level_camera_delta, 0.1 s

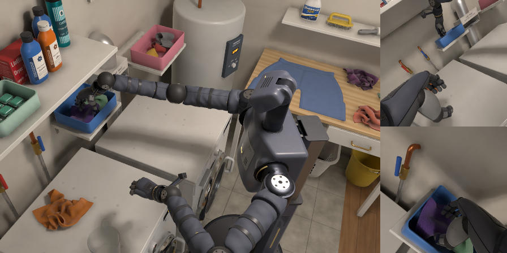R -411 1109 1181, -3 100 1, -95 -3 30, 48, tips 15 15 124, 21 78 125, 4 78 125, -13 78 122, -27 81 109. L -115 1202 803, -18 96 23, 79 28 -55, 45, tips 15 -17 124, 21 -77 125, 4 -77 125, -13 -78 122, -28 -79 109. Base. Camera 2224, 4 71 70, 100 -6 0

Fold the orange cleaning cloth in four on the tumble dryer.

R510475500504500513500t500500500i500500500m500500500r500500500l500499500 L500500500500500500501t500500500i500501500m500500500r500500500l500501500 B500500500
